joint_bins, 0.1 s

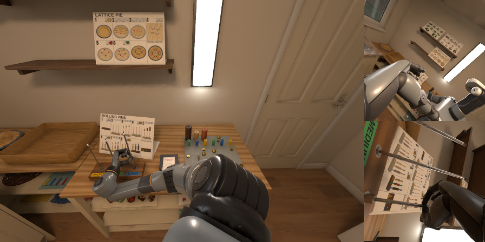R joints 30 28 -49 56 -42 -94 51, 605 -408 175, -20 -95 -24, 90 -28 34, 0, tips 17 39 107, 25 55 109, 6 45 63, -13 42 57. L joints 16 59 68 114 -38 102 -105, 170 294 734, -27 -93 -24, -96 28 -1, 96, tips 17 13 122, 29 -106 123, 6 -107 125, -18 -107 121. Torso joints 770. Base. Head -62 34. Camera 92 -78 764, 39 -73 -56, -88 -47 0

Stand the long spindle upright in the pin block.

128 127 128 125 128 129 130 0 128 128 128 128 128 128 128 128 128 128 128 128 128 128 128 128 128 128 128 255 128 128 128 128 128 128 128 128 128 128 128 128 128 128 128 128 128 128
